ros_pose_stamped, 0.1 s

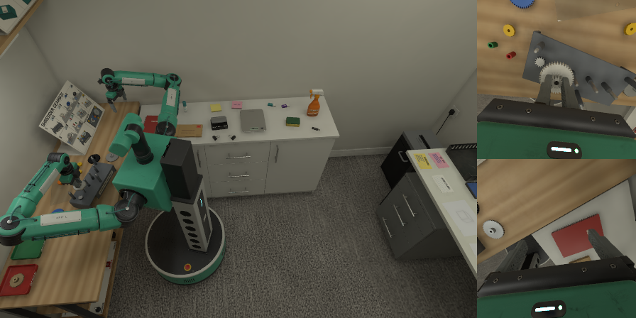R 457 -463 214, 1 0 -100, -8 -100 0, 110. L 447 96 147, 1 0 -100, 20 -98 0, 18. Base. Camera -552 720 1406, 13 -60 -79, -98 -20 0
right_pose: {position: {x: 0.4572, y: -0.4627, z: 0.2143}, orientation: {x: -0.999, y: 0.038, z: -0.003, w: 0.001}}
right_gripper: {position: 0.1100}
left_pose: {position: {x: 0.4471, y: 0.0958, z: 0.1469}, orientation: {x: 0.995, y: 0.101, z: 0.003, w: 0.002}}
left_gripper: {position: 0.0175}
base: {forward: 0.0000, left: 0.0000, turn_left: 0.000}

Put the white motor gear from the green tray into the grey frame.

right_pose: {position: {x: 0.4571, y: -0.4628, z: 0.2142}, orientation: {x: -0.999, y: 0.038, z: -0.003, w: 0.001}}
left_pose: {position: {x: 0.4469, y: 0.0956, z: 0.1402}, orientation: {x: 0.995, y: 0.101, z: 0.003, w: 0.002}}
left_gripper: {position: 0.0001}
base: {forward: 0.0000, left: -0.0001, turn_left: 0.000}
